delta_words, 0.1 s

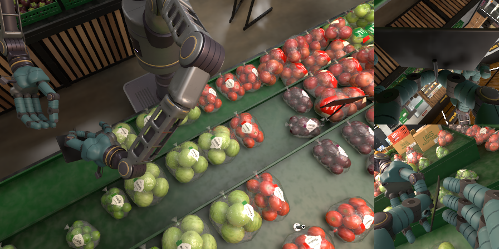R -563 931 433, 47 27 -84, -82 48 -31, 23, tips 0 -27 232, 37 25 234, 0 25 234, -37 25 234. L -466 998 394, -79 37 49, -58 -72 -38, 1, tips 0 16 231, 37 -124 232, 0 -13 234, -37 -124 232. Camera 1397, 0 91 40, 100 0 0

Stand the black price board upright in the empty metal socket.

R right 9 down 7 near 20 tipaway 2 ccw 1 tipleft 1 open 1t500500500i500501500m500501500r500501500 L right 0 close 1t500479490i500500500m500533483r500500500
